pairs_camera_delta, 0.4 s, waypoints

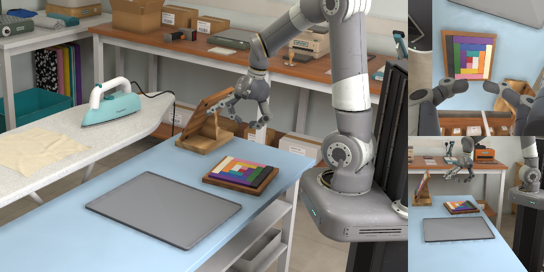R 137 -39 1954, -17 88 43, -89 -33 31, 25, tips 0 -26 158, 30 125 157, 0 23 160, -30 125 157. Base. Camera 1698, 5 -92 -39

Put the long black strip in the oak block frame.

done
